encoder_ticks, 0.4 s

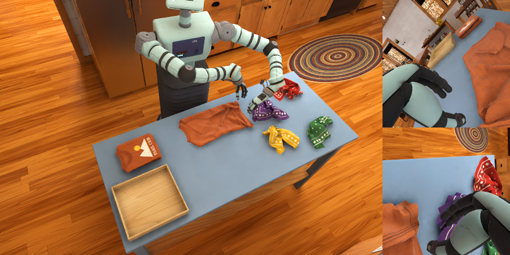R joints 99 -6 -87 75 87 -61 1, 344 261 934, 50 -10 -86, -36 88 -31, 36, tips 13 15 104, 18 64 105, 3 64 106. L joints 33 69 -27 99 128 -64 -33, 482 263 972, 10 -24 -96, -38 89 -26, 37, tips 13 -15 104, 18 -64 105, 4 -64 105. Torso joints 281. Base. Camera 1220 -377 2098, -53 20 -82, 31 95 3
3172,1976,1063,2896,3040,1353,2055,36,13,15,104,18,64,105,3,64,106,2423,2828,1741,3172,3507,1314,1670,37,13,-15,104,18,-64,105,4,-64,105,281,0,0,2048

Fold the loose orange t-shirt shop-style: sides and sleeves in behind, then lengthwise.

3175,2039,1047,2999,2949,1342,2294,37,13,15,104,18,64,105,3,64,105,2421,2846,1729,3212,3447,1367,1739,37,13,-14,104,17,-64,105,4,-64,105,281,0,0,2048
